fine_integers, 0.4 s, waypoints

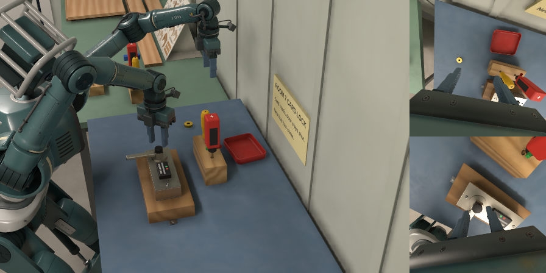R 380 68 992, 0 0 -100, 89 -45 0, 38. L 533 321 1115, 0 0 -100, 31 -95 0, 74. Base. Camera 622 -1318 1932, -6 83 -55, 100 5 -2
38035,6777,99195,-26703,-16485,8,3760,53256,32140,111526,31012,4872,-4,7400,0,0,0

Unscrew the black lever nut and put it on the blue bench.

38028,6709,96684,-26679,-16530,-2,0,53241,32163,111484,31034,4806,16,7400,-52,-10,4
